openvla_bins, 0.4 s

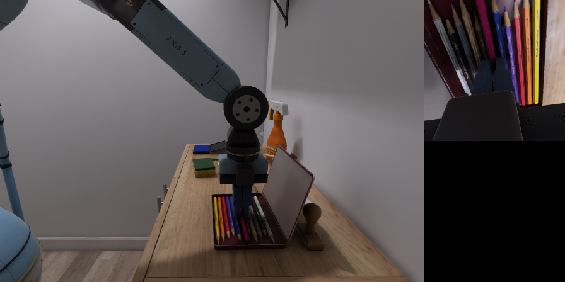R 63 150 494, 1 97 25, -100 1 -2, 7. Camera 292, -1 -97 -25

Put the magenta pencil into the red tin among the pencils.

138 128 128 128 128 128 0
